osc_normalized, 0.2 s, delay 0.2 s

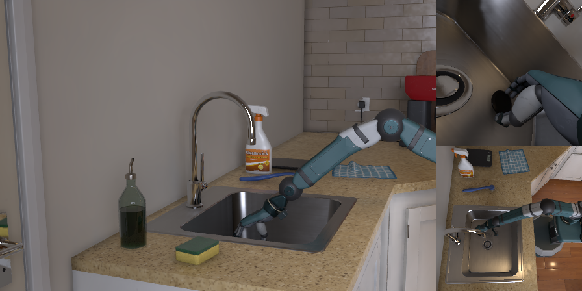R 765 107 766, 7 1 -100, 99 13 7, 49, tips 15 14 124, 21 78 125, 4 78 126. Camera 186 1733 1387, 38 -91 -16, -92 -39 -1

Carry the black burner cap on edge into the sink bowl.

[-0.009, 0.001, 0.038, 0.000, 0.000, 0.000, -0.10, 0.001, -0.013, 0.000, 0.000, 0.009, 0.000, 0.000, 0.006, 0.000]
